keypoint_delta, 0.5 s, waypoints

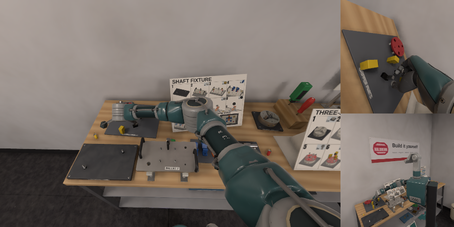R -202 606 510, 31 94 15, -43 0 90, 13, tips 15 27 125, 15 66 126, 7 44 74, -10 40 66, -22 39 59. Base. Head -20 47. Camera 666, 0 73 68, 100 0 0

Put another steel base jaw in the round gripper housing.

R501517499498500505502499497t500500500i500500500m500501500r500500499l500499500
